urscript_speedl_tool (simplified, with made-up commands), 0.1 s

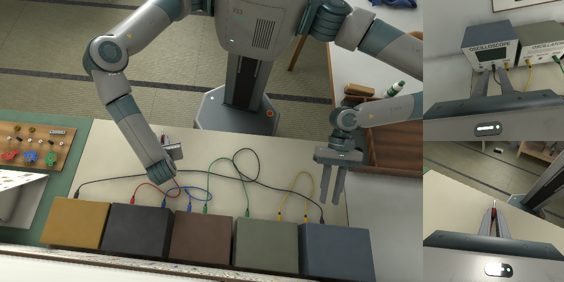R -177 890 405, -15 70 70, 98 -1 21, 13. L 380 814 162, -9 57 -82, -99 0 11, 28. Camera 925, 1 91 41, 100 -1 0

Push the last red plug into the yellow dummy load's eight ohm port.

right: speedl(in_tool([0.076, -0.038, -0.102, 0.77, -0.14, -0.93]), a=5)
right: rq_move(255)
left: speedl(in_tool([0.000, 0.000, 0.000, 0.00, 0.00, 0.00]), a=5)
left: rq_move(200)
